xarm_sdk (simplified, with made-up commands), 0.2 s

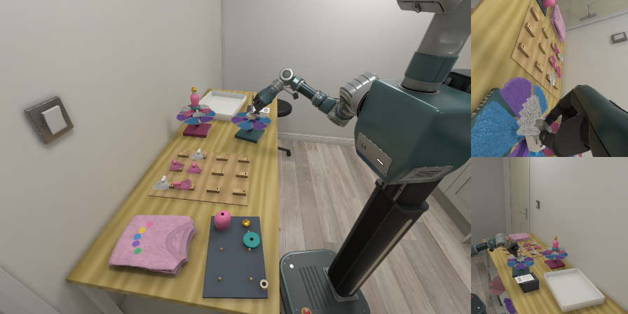R 289 -592 155, 47 -30 -83, 59 81 4, 0, tips 14 37 124, 16 58 125, 7 44 65, -10 42 59, -21 41 53. Base. Camera 526 435 634, -10 -79 -60, -99 11 2
arm.set_servo_cartesian([288.5, -591.8, 155.3, 177.3, 33.8, 142.6])
arm.set_gripper_position(0)
arm.move_thumb(14.4, 36.6, 123.8)
arm.move_index(15.8, 58.4, 124.8)
arm.move_middle(6.7, 43.8, 65.2)
arm.move_ring(-10.3, 41.7, 58.5)
arm.move_little(-21.4, 40.7, 53.1)
base.move(0.0, 0.0, 0.0)

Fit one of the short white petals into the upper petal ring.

arm.set_servo_cartesian([289.4, -592.5, 154.3, 177.4, 33.8, 142.6])
arm.move_thumb(14.8, 41.2, 122.6)
arm.move_index(16.1, 54.4, 123.6)
arm.move_middle(6.7, 43.9, 65.4)
arm.move_ring(-10.5, 41.7, 58.4)
arm.move_little(-20.9, 40.7, 53.3)
